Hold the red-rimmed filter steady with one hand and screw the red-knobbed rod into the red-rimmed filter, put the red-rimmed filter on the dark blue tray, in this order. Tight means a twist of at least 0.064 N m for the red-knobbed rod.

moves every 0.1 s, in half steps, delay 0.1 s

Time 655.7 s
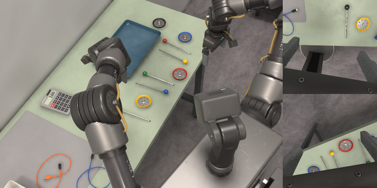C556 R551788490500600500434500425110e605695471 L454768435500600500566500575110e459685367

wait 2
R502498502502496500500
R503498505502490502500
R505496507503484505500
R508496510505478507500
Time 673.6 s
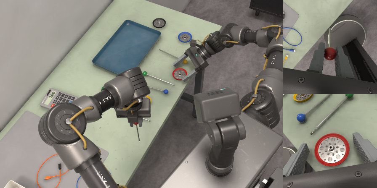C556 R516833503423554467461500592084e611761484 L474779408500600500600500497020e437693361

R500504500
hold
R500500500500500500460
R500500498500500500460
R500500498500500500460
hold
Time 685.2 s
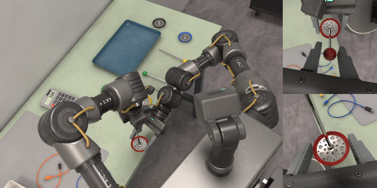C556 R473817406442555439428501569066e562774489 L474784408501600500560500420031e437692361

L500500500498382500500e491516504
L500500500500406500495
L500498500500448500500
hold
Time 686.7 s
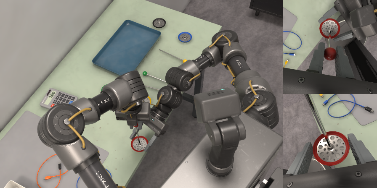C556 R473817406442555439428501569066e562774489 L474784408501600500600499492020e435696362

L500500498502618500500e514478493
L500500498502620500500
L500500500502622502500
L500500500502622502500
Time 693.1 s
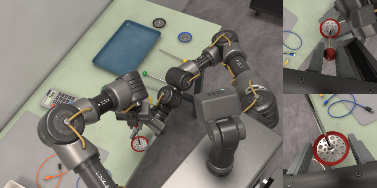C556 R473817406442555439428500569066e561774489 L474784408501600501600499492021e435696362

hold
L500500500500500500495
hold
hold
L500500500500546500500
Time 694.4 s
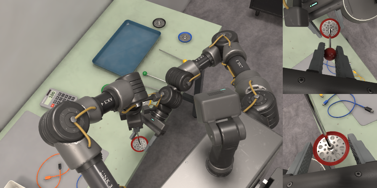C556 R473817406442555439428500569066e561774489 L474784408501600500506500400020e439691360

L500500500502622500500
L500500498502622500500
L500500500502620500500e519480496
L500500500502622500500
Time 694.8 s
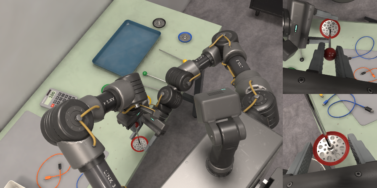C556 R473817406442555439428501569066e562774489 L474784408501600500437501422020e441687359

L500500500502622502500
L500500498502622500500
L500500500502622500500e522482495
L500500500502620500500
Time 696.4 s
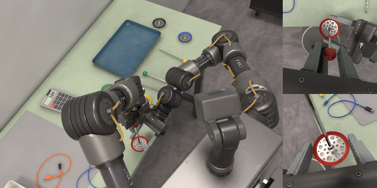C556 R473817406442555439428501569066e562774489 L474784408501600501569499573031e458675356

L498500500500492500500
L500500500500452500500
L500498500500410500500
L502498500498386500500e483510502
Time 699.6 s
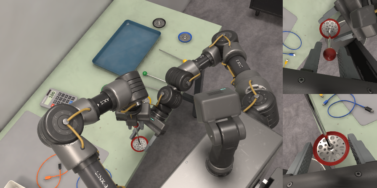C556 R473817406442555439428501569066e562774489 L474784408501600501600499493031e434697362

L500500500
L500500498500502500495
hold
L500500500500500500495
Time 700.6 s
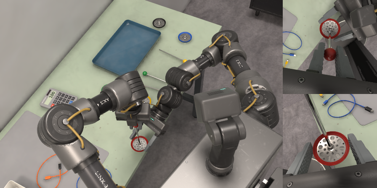C556 R473817406442555439428501569066e562774489 L474784408501600501600499492020e434697362

L500500500502618500500
L502498500502622500500e515480495
L500500500502622500500
L500500500502622500500
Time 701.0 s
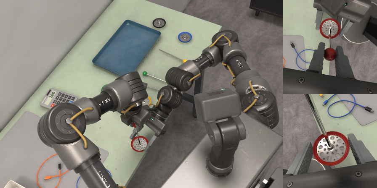C556 R473817406442555439428501569066e562774489 L474784408501600500578499437020e436694361

L500500500502620500500e515480495
L500500500502622502500
L500500498502622502500
L500500498502622500500
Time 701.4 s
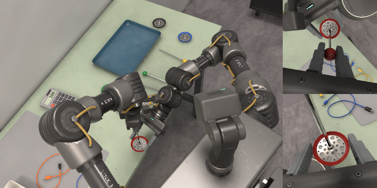C556 R473817406442555439428501569066e562774489 L474784408501600500495500400020e440690360

L500500500502622500500e516480493
L498500500502622500500
L500500500502622500500
L500500500502620500500e520482494
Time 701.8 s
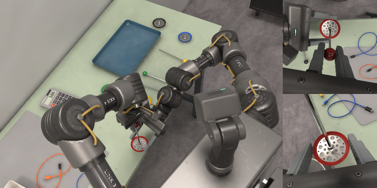C556 R473817406442555439428501569066e562774489 L474784408501600500422501437020e443686359

L500500500502620500500
L500500500502622500500
L500500498502622500500
L500500498502622500500e526480495
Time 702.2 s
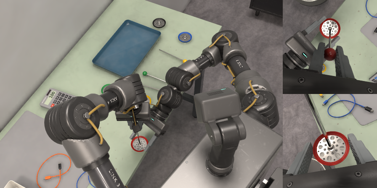C556 R473817406442555439428501569066e562774489 L474784408501600500401501515020e446683358

L500500500502622500500
L500500500502622502500
L500500500502622502500
L500500500502620500500
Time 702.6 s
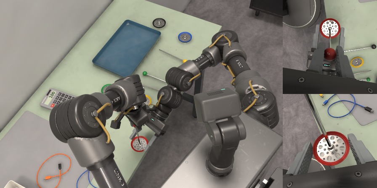C556 R473817406442555439428500569066e561774489 L474784408501600500445501583020e450680357

L500500500502622500500e526484495
L500500500502622500500
L500500500502622500500
L500500500502614500511
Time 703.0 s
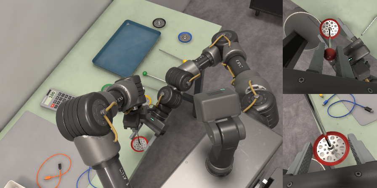C556 R473817406442555439428500569066e562774489 L474784408501600500514499599020e455677356

L500500500500576500500
L500500500500532500500
hold
L500500498500492500500
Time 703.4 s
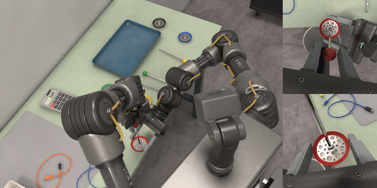C556 R473817406442555439428501569066e561774489 L474784408501600500571499570031e458676356

L500500498500454500500e496500499
L500500500500410500500
L500500500500384500500
L498500500498378500500
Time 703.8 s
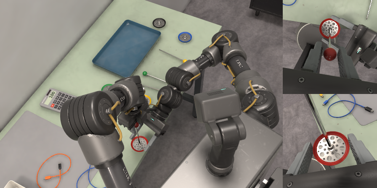C556 R473817406442555439428501569066e562774489 L474784408501600500548499588031e457676356

L498500500498378500500e479512502
L500500500498378500500
L502498500500378500500
L500498500500378500500
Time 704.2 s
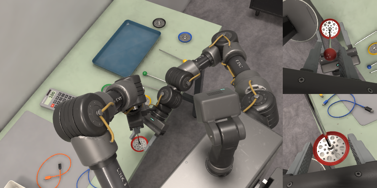C556 R473817406442555439428501569066e561774489 L474784408501600500467500595031e452679357

L498500500498378500500e479514503
L500500498498378500500
L500500498498380500500
L502500498500378500500
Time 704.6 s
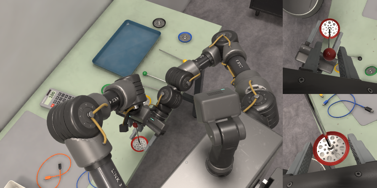C556 R473817406442555439428501569066e562774489 L474784408501600500413501549031e447682358

L500500500500378500500e485516505
L500500500498378500500
L500500500498380500500
L500500500498378500500e485516505
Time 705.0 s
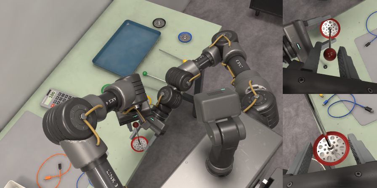C556 R473817406442555439428501569066e562774489 L474784408501600501405501468031e443685358

L500500500498380500500
L500500500498378500500
L500500498498378500500e487518505
L500500500498378500500
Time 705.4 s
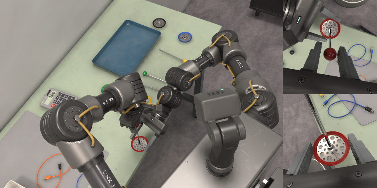C556 R473817406442555439428501569066e561774489 L474784408501600500460501408031e440689360

L500500500498380500500
L500500500498378500500e487516505
L500500500500378500500
L500500498500378500500
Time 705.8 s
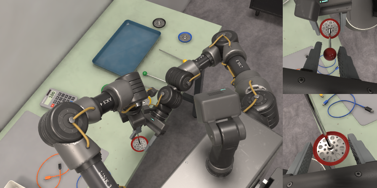C556 R473817406442555439428501569066e561774489 L474784408501600500551499414031e437693361

L500500498498380500500
L500500500498386500500e492514507
L500500500498426500500
L500500500500468500500
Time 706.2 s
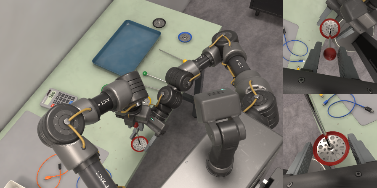C556 R473817406442555439428501569066e562774489 L474784408501600501598499478031e435696362

hold
L500500498500500500495
L500500498
hold
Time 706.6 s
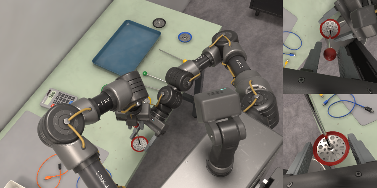C556 R473817406442555439428501569066e562774489 L474784408501600501600499492031e435697362

L500500500500500500495
L500500500500500500495
L500500500500500500495
L500500500500500500495
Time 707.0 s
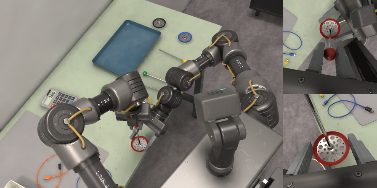C556 R473817406442555439428501569066e562774489 L474784408501600500600499492021e435697362

hold
L500500500500500500495
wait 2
L500500500500546500500
L500500500502592500500
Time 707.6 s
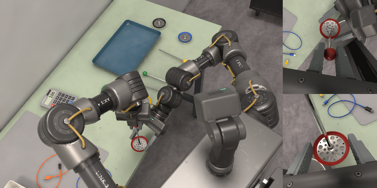C556 R473817406442555439428501569066e562774489 L474784408501600500599499490020e435697362

L500500498502618500500e512480492
L500500498502622500500
L500498498502622500500
L500500500502624500500
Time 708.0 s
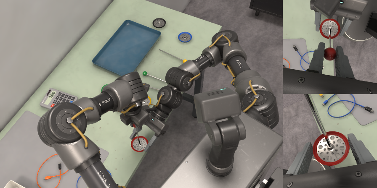C556 R473817406442555439428501569066e562774489 L474784408501600500571499430020e436694361

L500500500502622502500e517478496
L500500500502622502500
L500500500502622502500
L500500498502622500500e518480494
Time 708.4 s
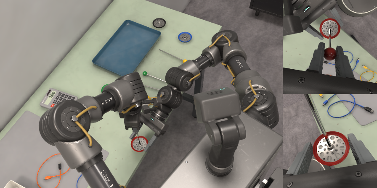C556 R473817406442555439428500569066e562774488 L474784408501600500484500401020e439690360

L500500500502622500500
L500500500502622500500
L500500500500620500500
L500500500502622500500e520480494
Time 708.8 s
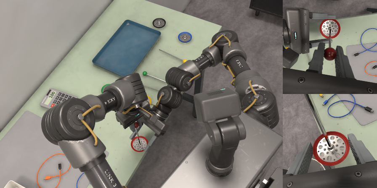C556 R473817406442555439428500569066e562774488 L474784408501600500423501437020e442687359

L500500498502622500500
L500500498502622500500
L500500498502620502500
L500500500502620502500e526482495
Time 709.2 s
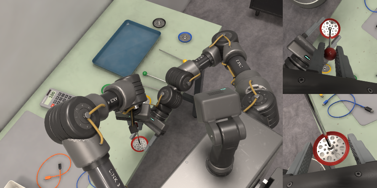C556 R473817406442555439428500569066e561774488 L474784408501600500403501525020e446683358

L500500500502622500500
L500500500502622500500
L500498500502622500500e525482497
L498500500502622500500
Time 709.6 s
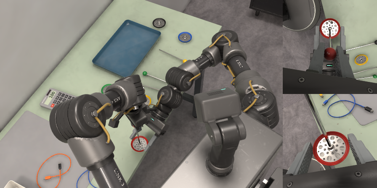C556 R473817407442555439428500569066e561774489 L474784408501600500444500583020e450680357

L500500500502622500500
L500500500502622500500
L500500500502622502500e530486496
L500500500502616502511
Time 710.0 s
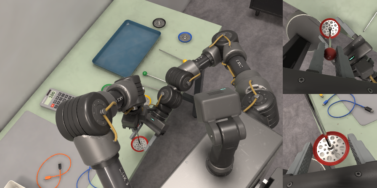C556 R473817407442555439428501569066e562774488 L474784408501600500534499594020e454677357

L500500500502576500500
L500498500500532500500
hold
L498500500500492500500
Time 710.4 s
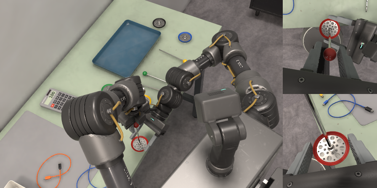C556 R473816406442555439428501569066e561774489 L474784408501600501571499570031e458676356

L500500498500454500500
L500500498500412500500e485506501
L500500500498388500500
L500500500498382500500
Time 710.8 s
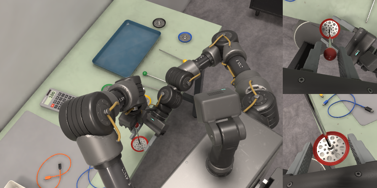C556 R473817406442555439428501569066e561774489 L474784408501600501539499592031e456676356

L500500500498382500500
L500500500500382500500e479512502
L500500500500382500500
L500500498500382500500
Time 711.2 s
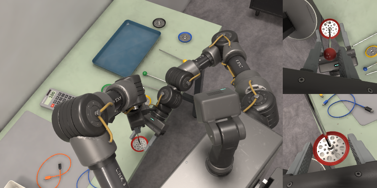C556 R473817406442555439428501569066e561774489 L474784408501600500460500592031e452679357

L500500500498380500500e481514504
L500500500498380500500
L500500500498382500500
L502500500500382500500
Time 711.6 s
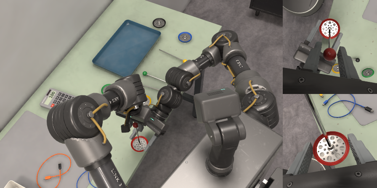C556 R473817406442555439428501569066e562774489 L474784408501600500406501534031e448682358

L500500500500382500500e483514502
L500500498498380500500
L500500498498382500500
L500500500498382500500
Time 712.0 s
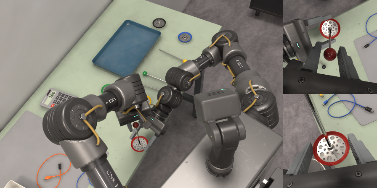C556 R473817406442555439428501569066e561774489 L474784408501600500407501464031e444685359

L500500500498382500500e487514505
L500500500498380500500
L500500498498382500500
L500500498500382500500
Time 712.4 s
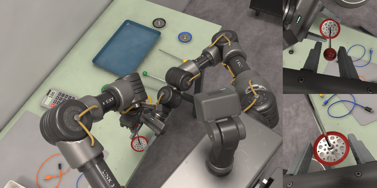C556 R473817406442555439428501569066e562774489 L474784408501600500461501408031e440689360

L500500500500382500500e489514504
L500500500498382500500
L500500500498382500500
L500500500498382500500
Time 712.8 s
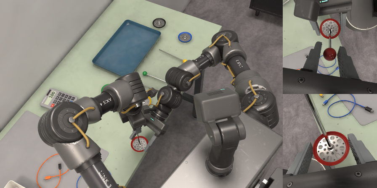C556 R473817406442555439428501569066e562774489 L474784408501600501550500413031e438692361

L500500500498382500500e490516506
L500500500498388500500
L500500500500426500500
hold
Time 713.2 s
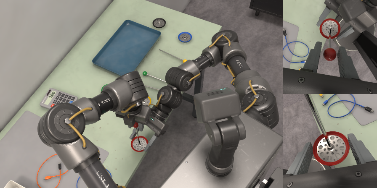C556 R473817406442555439428501569066e562774489 L474784408501600500594499465031e435696362

L500498498500494500500
L500500498498500500495
hold
L500500500
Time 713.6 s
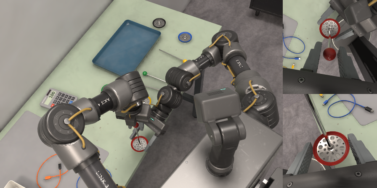C556 R473817406442555439428501569066e562774489 L474784408501600500598499479026e435696362

L500500500500500500495
hold
L500500498502500500495
hold
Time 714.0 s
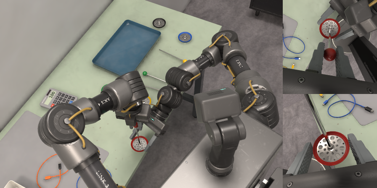C556 R473817406442555439428501569066e562774489 L474784408501600500598499479021e435697362

L500498500500500500495
hold
L500500500
hold
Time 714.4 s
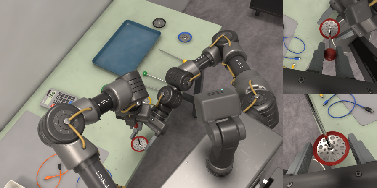C556 R473817406442555439428500569066e562774489 L474784408501600500598499479020e435697362

hold
hold
L500500500500544500500
L500500500502586500500e510484494
L500498500502614500500
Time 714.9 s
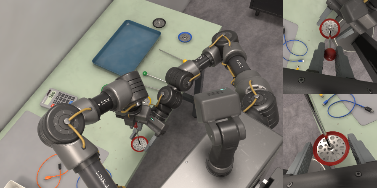C556 R473817406442555439428500569066e562774489 L474784408501600500595499470020e435696362

L500498498502618500500
L500498498502620500500e515480495
L500500500502622502500
L500500500502622502500
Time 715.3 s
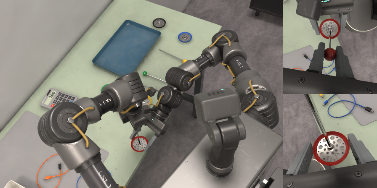C556 R473816406442555439428501569066e562774489 L474784408501600500536500407020e437693361

L500500500502622500500e516480493
L500500500502622500500
L500500500502622500500
L500498500502622500500
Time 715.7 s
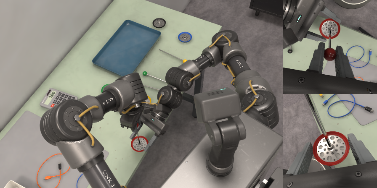C556 R473817406442555439428501569066e562774489 L474785408501600500454501411020e440689360

L500498500502622500500e518480494
L500500500502622500500
L500500498502622500500
L500500498502622500500e520482494
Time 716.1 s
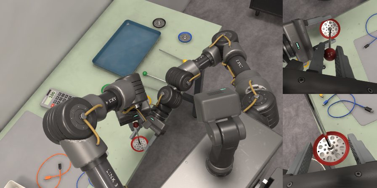C556 R473817407442555439428501569066e562774489 L474784408501600500407501464020e444685359

L500500500502622500500
L500500500502622500500
L500498500502620500500e524482495
L500500500502622500500
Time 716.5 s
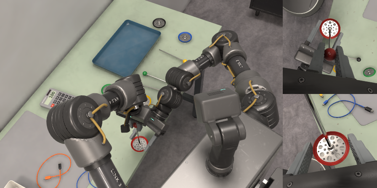C556 R473817406442555439428500569066e562774489 L474785408501600500411501545020e447682358

L500498500502622500500
L500500500502622500500
L500500500502618500500e525484497
L500500500502602500500
